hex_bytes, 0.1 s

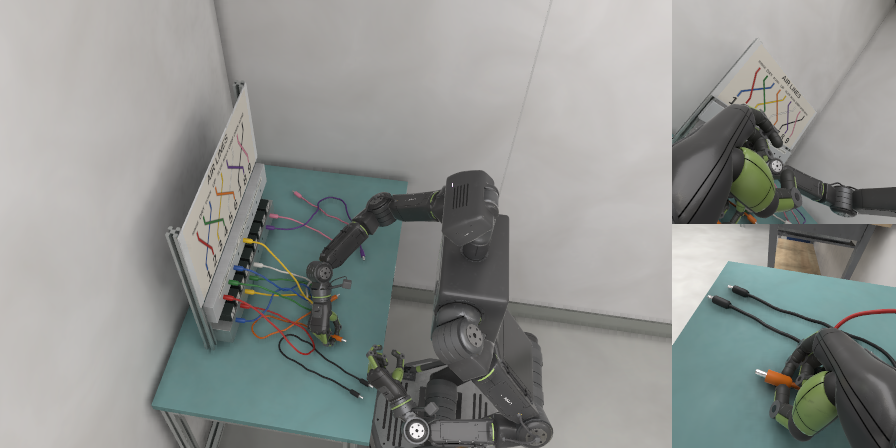R -28 1746 988, 41 89 -20, -43 0 -90, 1, tips 18 35 106, 19 58 108, 7 43 70, -10 40 62, -21 39 56. L 111 1497 825, 10 -9 99, 87 49 -4, 17, tips 17 -25 106, 17 -69 108, 6 -44 75, -10 -40 66, -21 -39 59. Base. Camera 1746, -1 77 64, 100 2 0

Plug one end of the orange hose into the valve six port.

8327FF79F800800800FFF7F37D28297F182982B8008017E98017FF7EB800800800800800800800800800D29800800800800800800800800800800800800800800800800800800
